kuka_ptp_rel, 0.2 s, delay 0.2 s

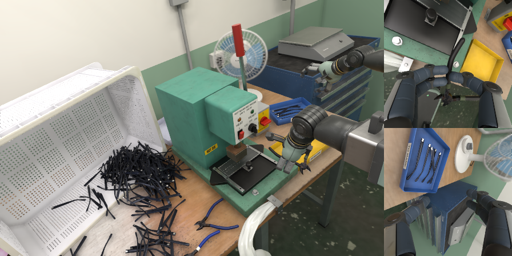R joints 11 87 147 0 -37 -14, 791 -308 940, 75 -14 -64, 66 12 74, 70, tips 0 -44 144, 12 43 145, -12 43 145. L joints -4 87 35 10 -64 115, 597 97 883, 38 -18 -91, 34 -88 32, 1, tips 0 11 129, 12 -8 130, -12 -8 130. Torso joints 619. Camera 248 565 1450, 74 -36 -57, -54 -82 -19

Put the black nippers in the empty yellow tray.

R: GRIP(70.6)
L: PTP_REL {A1 -4.19, A2 -0.54, A3 51.0, A4 -2.86, A5 -3.94, A6 10.08}
L: GRIP(0.0)
